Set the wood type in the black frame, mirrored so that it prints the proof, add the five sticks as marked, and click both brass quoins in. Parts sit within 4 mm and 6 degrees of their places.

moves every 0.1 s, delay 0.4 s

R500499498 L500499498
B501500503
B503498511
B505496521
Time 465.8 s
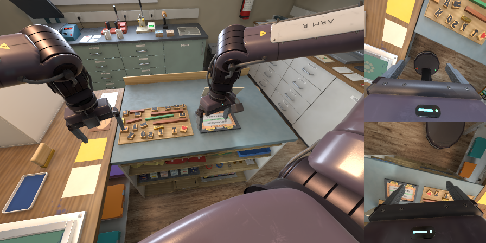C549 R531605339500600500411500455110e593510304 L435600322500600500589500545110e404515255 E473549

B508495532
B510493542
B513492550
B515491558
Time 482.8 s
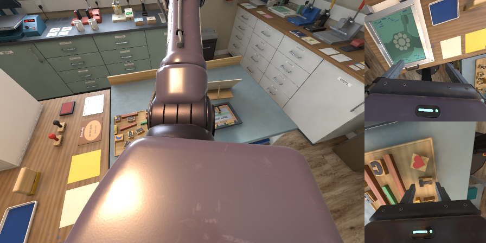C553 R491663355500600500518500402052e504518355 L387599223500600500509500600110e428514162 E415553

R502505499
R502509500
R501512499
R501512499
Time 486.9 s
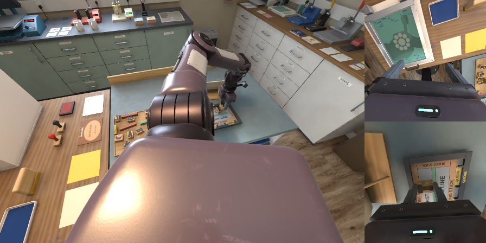C553 R565663400500600499527499404041e514557360 L387599223500600500509500600110e427514161 E415553

R500511499e505505499
R498505499501500500510
R499500499501500500506
R499500498
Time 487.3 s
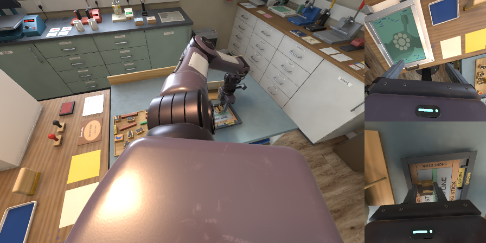C553 R565667400500600499527499404041e516559360 L387599223500600500509500600110e427514161 E415553

hold
hold
hold
R501498499
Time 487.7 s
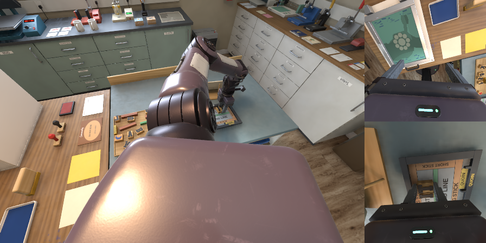C553 R565669400500600500527500404041e516560359 L387599223500600500509500600110e427514162 E415553

R501493499
R500487499
R495478496
R486473491500501500505
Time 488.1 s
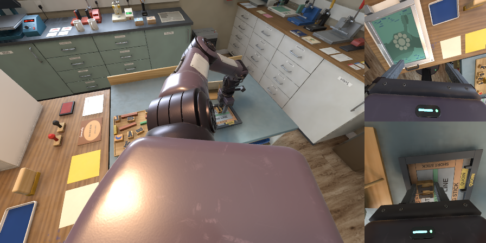C553 R565670399500600500527500404047e516560359 L387599223500600500509500600110e427514161 E415553

R470480483500502500500
R455492474499503500500
R448499470
R448500470500502500500
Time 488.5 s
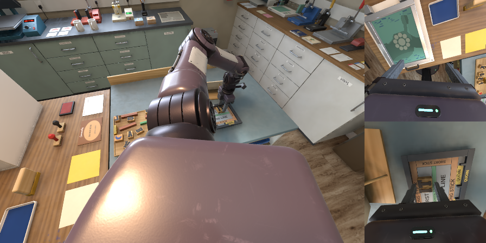C553 R563663399500600500527500404047e514554360 L387599223500600500509500600110e427514161 E415553

R449499470500503500500
R449499470499503500500
R449499471499503500500
R449499471500503500500
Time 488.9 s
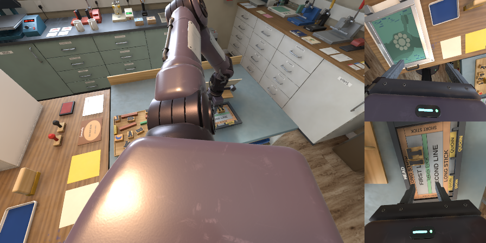C553 R543659388500600500523500403052e506533360 L387599223500600500509500600110e427514162 E415553

R449500471500503500500
R449500471500503500500e492489494
R449499471500503500500e493492496
R449499471500503500500e496496498
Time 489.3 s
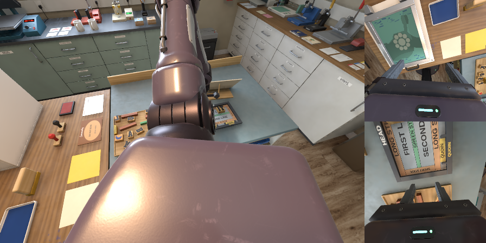C553 R520659376500600500519500402052e500520356 L387599223500600500509500600110e427514162 E415553

R449499472500503501500e499500500
R449499472500503501500e499505502
R449499471500503500500
R450500471
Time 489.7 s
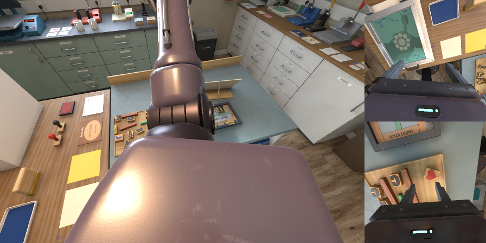C553 R497659363501600500514500401052e497515353 L387599223500600500509500600110e427514162 E415553

R451502473500502500500
R457504475500503500500
R474507485
R491508494e500519506
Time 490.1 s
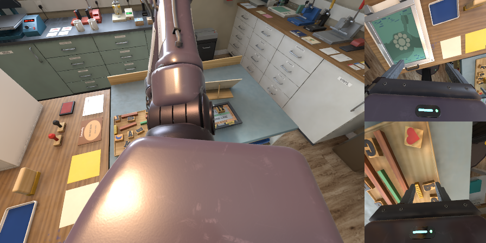C553 R474659351500600500510500401052e497516354 L387599223500600500509500600110e427514162 E415553

R500505498
hold
R501499499
hold
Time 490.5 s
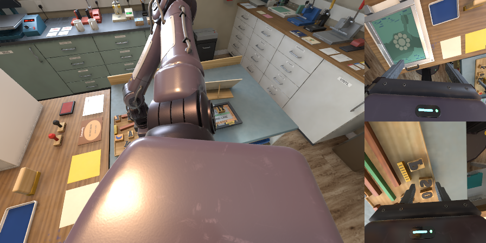C553 R459662343501600500507500400052e498529359 L387599223500600500509500600110e428514162 E415553

hold
R500502499
R501505499
R501509499
R501512499500500501500
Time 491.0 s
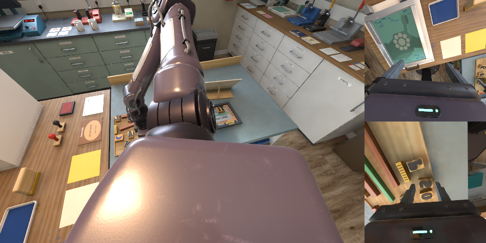C553 R459663343500600500507500400052e497531359 L387599223500600500509500600110e428514162 E415553

R502512499
R501509499500500500483
R501505499
hold
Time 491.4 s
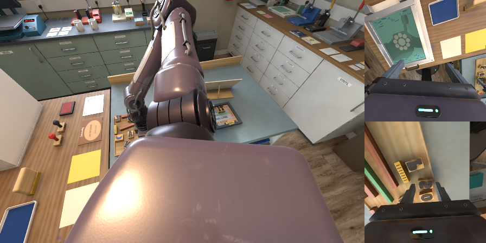C553 R458666343500600500507500400052e498535360 L387599223500600500509500600110e428514162 E415553

hold
hold
hold
R501497499
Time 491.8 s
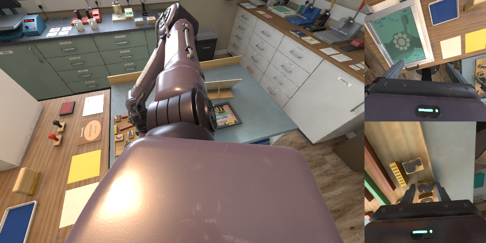C553 R458670343500600500508500400052e500541361 L387599223500600500509500600110e428514161 E415553

R501493499500500500494
R502486499
R503476500
R507470502
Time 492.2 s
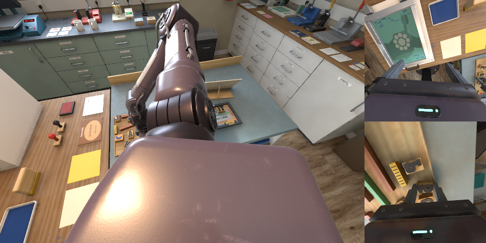C553 R458670343500600500507500400041e501541361 L387599223500600500509500600110e428514162 E415553

R524477510500499500500
R542487519500498500500
R551494525500497501500
R553498527500497501500e499481491
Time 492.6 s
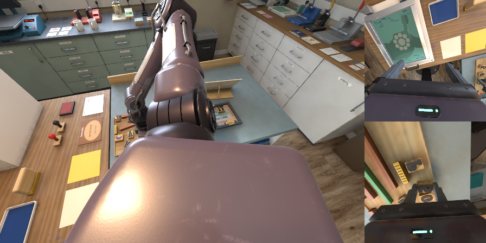C553 R459665343500600500507500400041e498533359 L387599223500600500509500600110e428514161 E415553

R554500528500497500500e498489494
R554500527e500496497
R553499526500498500500e501500500
R554499526500497500500
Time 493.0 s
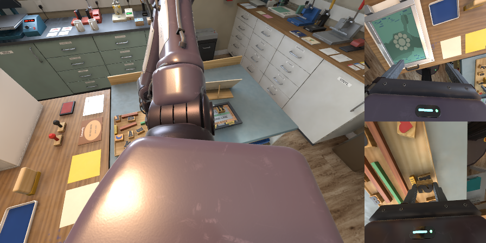C553 R474658351500600500510500401041e498516354 L387599223500600500509500600110e428514162 E415553

R554500526501497500500
R554500526501498500500
R553499526500498500500
R553499527500497500500
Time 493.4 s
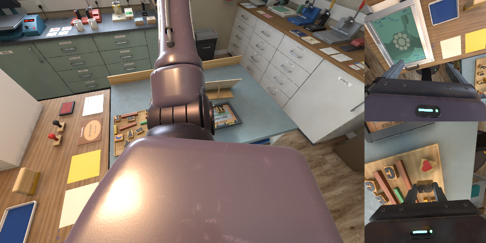C553 R497658363499600499514499401041e497513352 L387599223500600500509500600110e427514162 E415553

R553500526501497500500
R553500526501497500500
R553499526
R553499527500498500500
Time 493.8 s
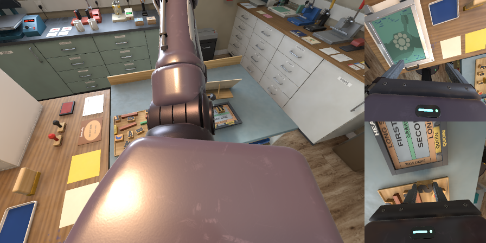C553 R520658375499600500518500402041e500518355 L387599223500600500509500600110e427514162 E415553

R554499527501497500500
R553500527501497499500
R544503523501498500500
R535506519501498500500e525556495
